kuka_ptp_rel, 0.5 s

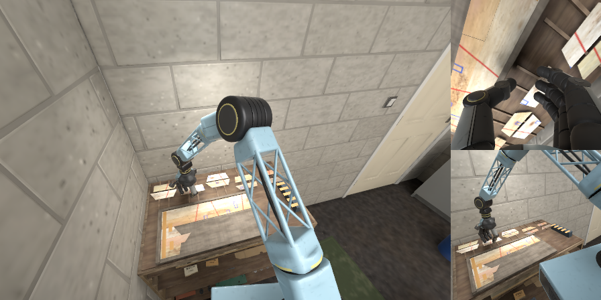R joints -17 46 20 96 -22 40 8, 669 378 84, 2 3 -100, 76 65 3, 37, tips 0 -31 176, 30 29 178, 0 29 178, -30 29 178. Torso joints 571. Base. Camera 27 198 885, 79 -4 -61, -5 -100 0

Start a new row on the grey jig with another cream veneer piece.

PTP_REL {A1 -13.21, A2 10.63, A3 -6.25, A4 -22.69, A5 7.33, A6 11.76, A7 23.28}
GRIP(37.5)
